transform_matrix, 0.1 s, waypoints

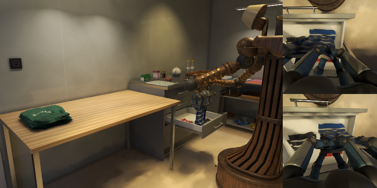R 537 -49 702, -8 21 -97, 71 69 9, 4, tips 0 -13 175, 9 -3 173, -3 11 174, -13 2 174. L 536 79 705, -8 -5 -100, -71 71 2, 0, tips 0 5 180, 11 -2 181, -3 -14 182, -14 -8 180. Base. Camera -430 1926 1319, 68 -70 -22, -72 -70 0
right matrix: -0.695 0.714 -0.083 0.537 0.689 0.694 0.209 -0.049 0.207 0.088 -0.974 0.702; gripper: 0.004; thumb: 0.000 -0.013 0.175; index: 0.009 -0.003 0.173; middle: -0.003 0.011 0.174; ring: -0.013 0.002 0.174
left matrix: -0.702 -0.708 -0.077 0.536 -0.707 0.706 -0.051 0.079 0.091 0.019 -0.996 0.705; gripper: 0.000; thumb: 0.000 0.005 0.180; index: 0.011 -0.002 0.181; middle: -0.003 -0.014 0.182; ring: -0.014 -0.008 0.180
base: 0.000 0.000 0.000

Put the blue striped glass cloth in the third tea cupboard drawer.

right matrix: -0.703 0.710 -0.041 0.545 0.689 0.694 0.209 -0.050 0.177 0.119 -0.977 0.690; gripper: 0.000; thumb: 0.000 0.011 0.158; index: -0.022 0.000 0.147; middle: 0.000 -0.022 0.147; ring: 0.021 0.000 0.147
left matrix: -0.702 -0.709 -0.070 0.545 -0.707 0.705 -0.053 0.079 0.087 0.013 -0.996 0.693; thumb: 0.000 -0.031 0.154; index: -0.038 0.000 0.138; middle: 0.000 0.038 0.138; ring: 0.034 0.000 0.140
base: 0.001 0.000 0.000
